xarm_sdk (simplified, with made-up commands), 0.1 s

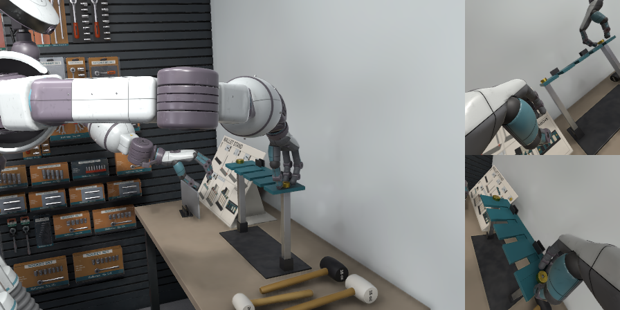R 765 -180 292, -1 -1 -100, 84 54 -1, 35, tips 21 30 153, 30 86 155, 5 85 155. L 645 257 203, 54 -15 -83, -80 21 -57, 34, tips 21 -31 153, 29 -85 154, 6 -85 154. Base. Camera 114 -1455 693, 35 91 -22, 93 -37 -4
right.set_servo_cartesian([765.2, -179.9, 292.3, -179.2, 0.3, 122.7])
right.set_gripper_position(249)
right.move_thumb(20.9, 30.2, 153.2)
right.move_index(30.2, 85.6, 154.8)
right.move_middle(5.3, 85.3, 154.7)
left.set_servo_cartesian([644.8, 257.1, 202.9, -145.6, -0.3, -105.0])
left.set_gripper_position(242)
left.move_thumb(21.4, -30.9, 153.0)
left.move_index(29.3, -85.4, 154.2)
left.move_middle(5.7, -85.1, 154.0)
base.move(0.0, 0.0, 0.0)

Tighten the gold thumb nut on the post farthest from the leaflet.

right.set_servo_cartesian([766.6, -180.1, 293.3, -179.3, -0.2, 138.7])
right.set_gripper_position(255)
right.move_thumb(21.0, 30.0, 153.2)
right.move_middle(5.3, 85.4, 154.8)
left.set_servo_cartesian([644.9, 257.2, 203.0, -145.6, -0.3, -105.0])
left.move_thumb(21.5, -30.9, 152.8)
base.move(0.0, -0.1, 0.0)
